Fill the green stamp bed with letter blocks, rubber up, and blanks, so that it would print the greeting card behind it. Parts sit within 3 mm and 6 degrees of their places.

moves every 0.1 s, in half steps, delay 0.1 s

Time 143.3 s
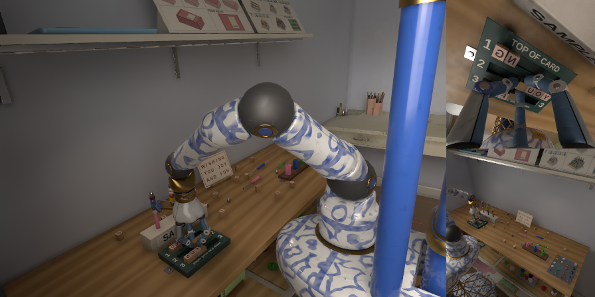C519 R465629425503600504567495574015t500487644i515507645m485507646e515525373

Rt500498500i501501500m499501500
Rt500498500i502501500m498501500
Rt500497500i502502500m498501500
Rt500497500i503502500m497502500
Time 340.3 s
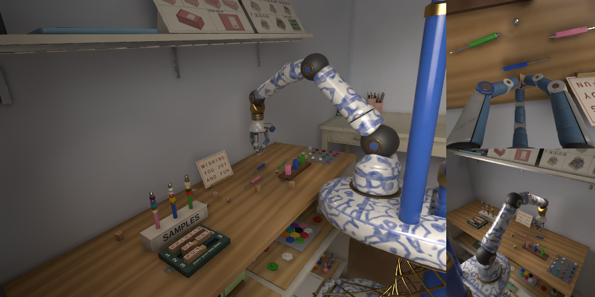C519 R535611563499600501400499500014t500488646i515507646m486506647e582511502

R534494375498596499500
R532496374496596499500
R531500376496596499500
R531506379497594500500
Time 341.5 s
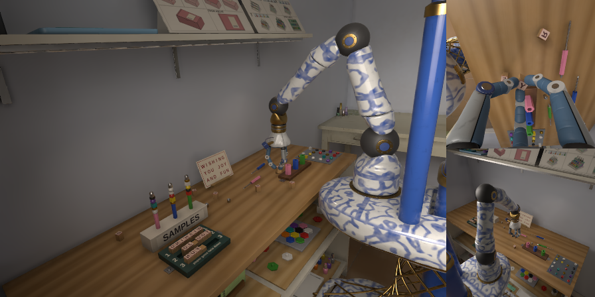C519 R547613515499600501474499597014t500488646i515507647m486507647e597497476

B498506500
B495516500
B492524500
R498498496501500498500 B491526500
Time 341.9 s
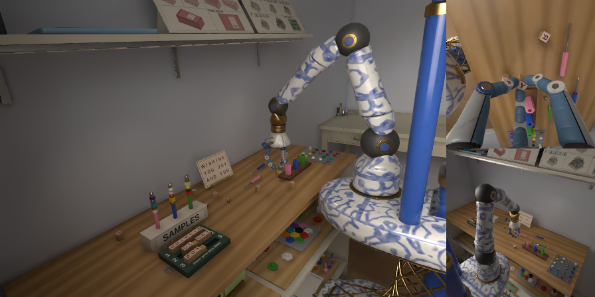C519 R546613511499600501474499597014t500488646i515507647m486507647e595498470

B492522500
R502500501 B495513500
B499505500
Rt501506497i487496493m513496494 B501505499
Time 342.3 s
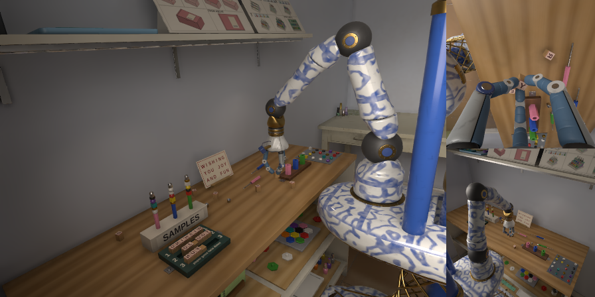C519 R543613503500600501474499597014t500488646i515507647m486507647e592498464

B501511499
B500519499
B500525500
B500529499
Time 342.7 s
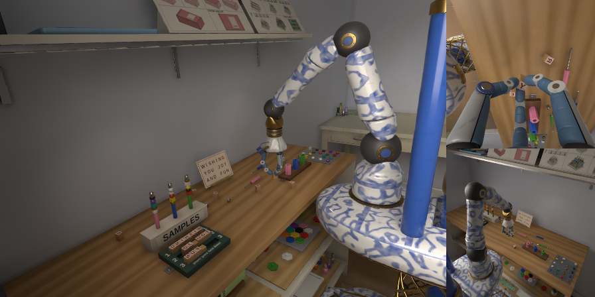C519 R539613499500600501474499597014t500488646i515507646m486507647e588498459

Rt501505497i487497495 B500534499
B500539499
B501543499
B501547498
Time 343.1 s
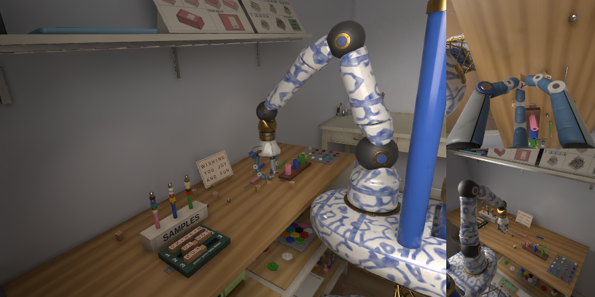C519 R530613488500600501475499597014t500488645i515508647m486507647e578498447

B501550498
B501552498
B501554498
B501555498
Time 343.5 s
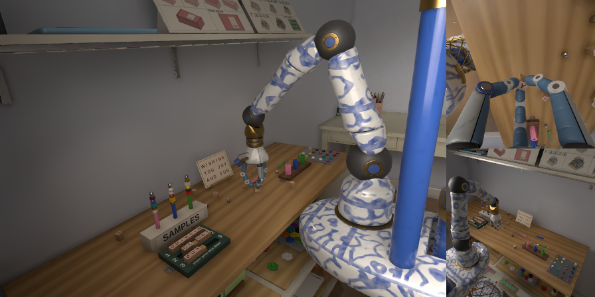C519 R516613473500600501475499597014t500488645i515508647m486507647e563498432

B500556498
B500556499
B501556498
B501554498
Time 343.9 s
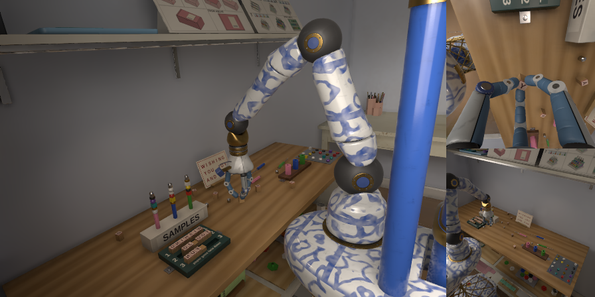C519 R501613456500600501476499597014t500488645i515508647m486507647e548498414

B501552498
Rt501504498i487496494m513496494 B500549499
B501546499
B501542498
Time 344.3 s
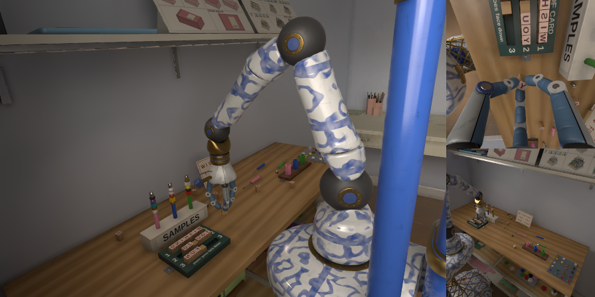C519 R486613441500600501476499597014t500488645i515508647m486507647e534498399

B501538498
B500533499
B500528500
B500523499
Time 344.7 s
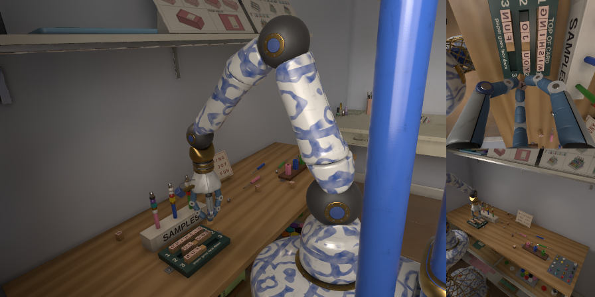C519 R476613430500600501476499597014t500488645i515508647m486507647e524498389

B500518499
B500511500
B500505500
hold
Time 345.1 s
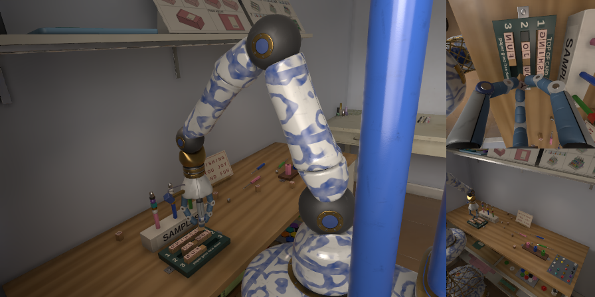C519 R472613425500600501477499597014t500488645i515508647m486507647e521498385

hold
hold
R492498494500512500500
R483496486500526500500
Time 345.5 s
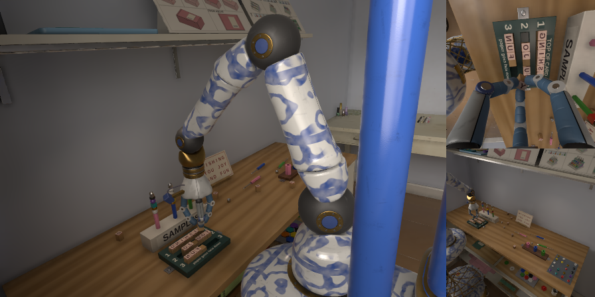C519 R472613425500600501477499597014t500488645i515508647m486507647e520498385

R466498475500550500500
R452500464500570500500
R444508458500580500500
R446514459500582500500
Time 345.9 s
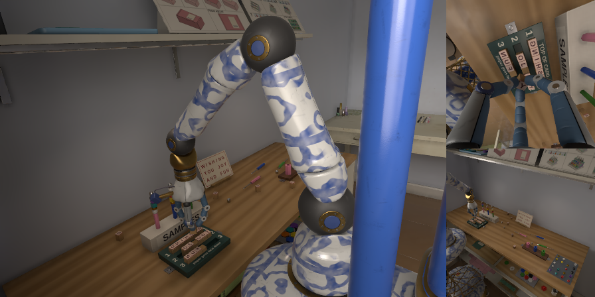C519 R464613420501600502517498599014t500488645i515508647m486507647e515499382

R454528465500578500500
R464536474499568502500
R480532487499544502500t501504499m514497494
R492520494500520500500
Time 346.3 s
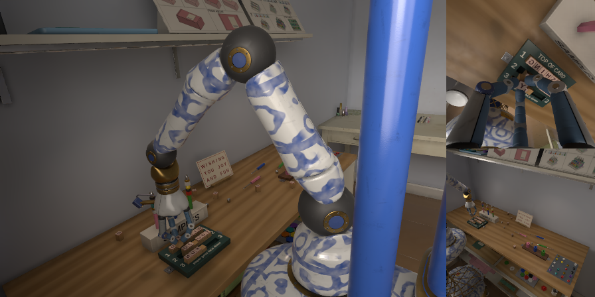C519 R455619413502600501563498577014t500488645i515508647m486507647e506503380

R500510497500506500500t501504499
R500502500t501504498
Rt501504498
Rt501504498
